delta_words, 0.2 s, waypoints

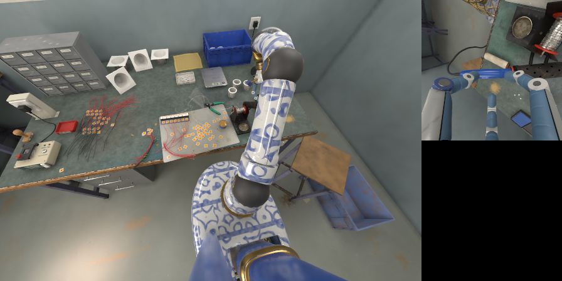R 285 527 542, 31 86 -42, 2 43 90, 52, tips 0 -34 147, 29 18 147, -29 17 147. Base. Camera 1480, 0 87 49, 100 0 0

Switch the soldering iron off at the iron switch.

R right 6 up 2 tipaway 1 close 1t500500500i500500499m500499500 B500500500
